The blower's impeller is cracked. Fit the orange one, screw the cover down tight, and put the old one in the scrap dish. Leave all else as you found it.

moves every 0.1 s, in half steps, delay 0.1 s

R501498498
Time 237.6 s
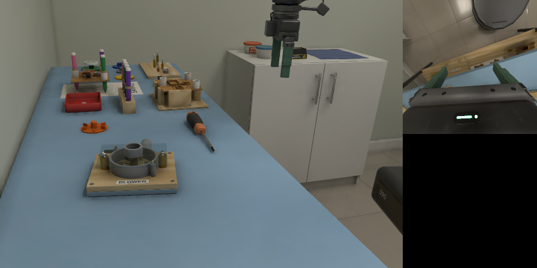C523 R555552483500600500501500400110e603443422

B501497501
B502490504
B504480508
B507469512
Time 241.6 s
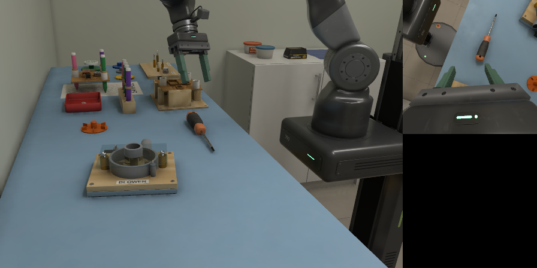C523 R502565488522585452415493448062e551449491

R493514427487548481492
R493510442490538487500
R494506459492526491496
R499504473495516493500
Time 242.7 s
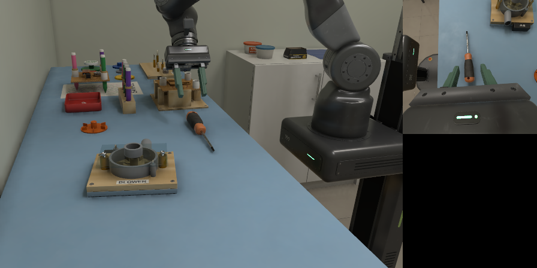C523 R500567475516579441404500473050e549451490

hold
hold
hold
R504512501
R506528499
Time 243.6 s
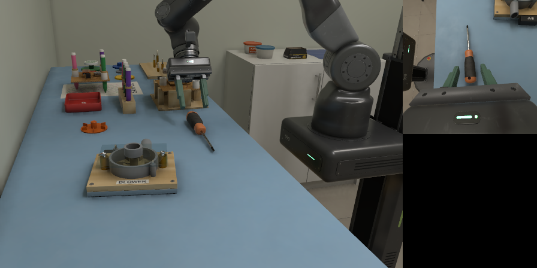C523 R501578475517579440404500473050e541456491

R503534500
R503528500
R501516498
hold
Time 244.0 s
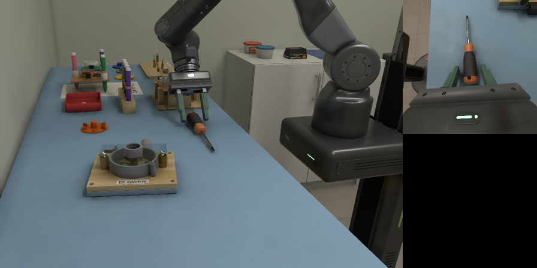C523 R502586475517579440404500473050e536459492

hold
R502498501
hold
hold
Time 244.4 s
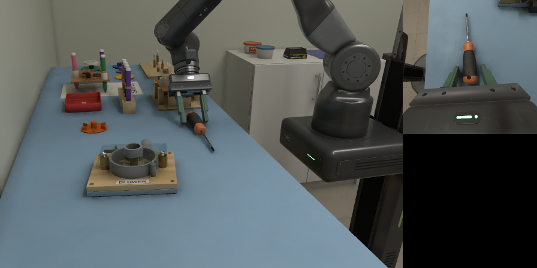C523 R501586476516579441404500473050e536459492

R503498500500500500492
hold
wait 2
R501498498500500500492
hold
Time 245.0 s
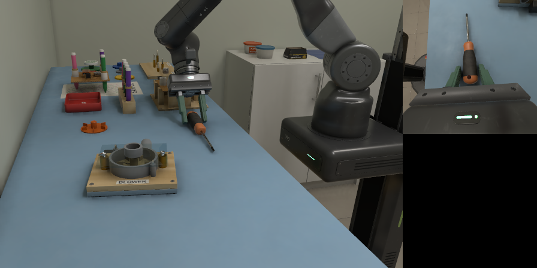C523 R502586476517579441404500473035e536459492

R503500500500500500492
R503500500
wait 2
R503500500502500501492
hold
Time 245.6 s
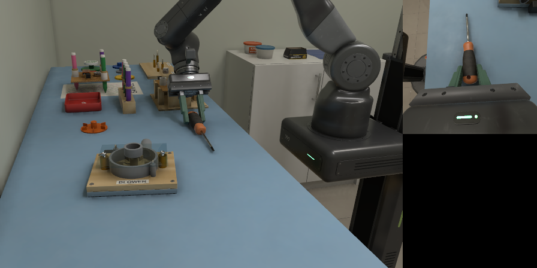C523 R501586476516579440404500473033e536459492

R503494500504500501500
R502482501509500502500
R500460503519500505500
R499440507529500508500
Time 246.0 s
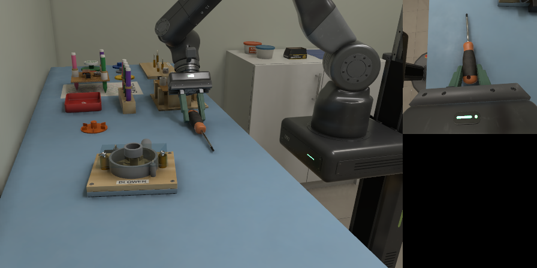C523 R501583476515582445404500473033e542455489

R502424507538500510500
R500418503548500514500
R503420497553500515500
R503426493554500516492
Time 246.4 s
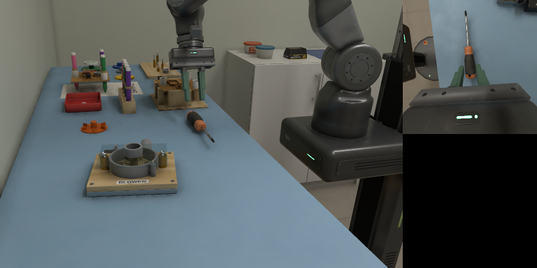C523 R501567477507596473404500473025e565444480

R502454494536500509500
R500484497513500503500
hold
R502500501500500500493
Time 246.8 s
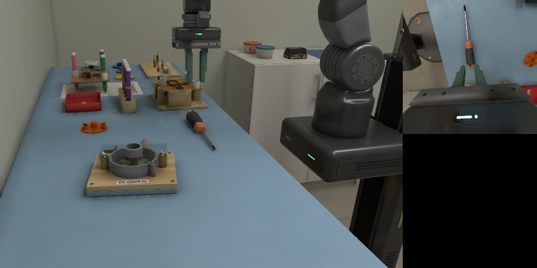C523 R501559476502600494404500473017e572441478

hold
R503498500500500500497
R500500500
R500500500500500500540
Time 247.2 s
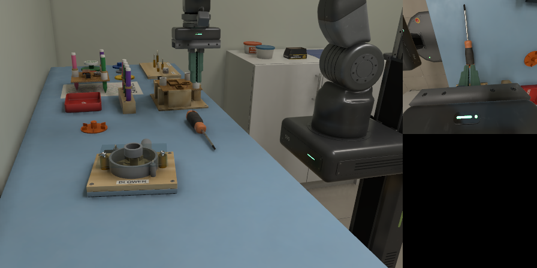C523 R501559476502600495404500473003e572441478

R502504501496500499540
R502512501490500497540
R500524503477500494540
R502536504466498491540
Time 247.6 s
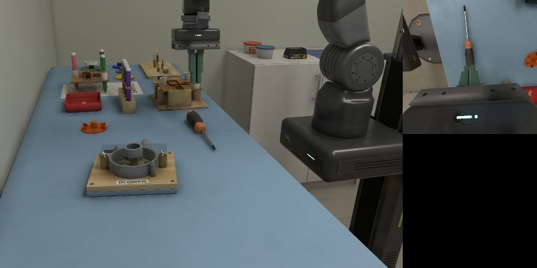C523 R501562476504599485404500473022e568442479

R501542506459498490528
R499544504458498489500
R500536503465498489500
R503524503475500493500
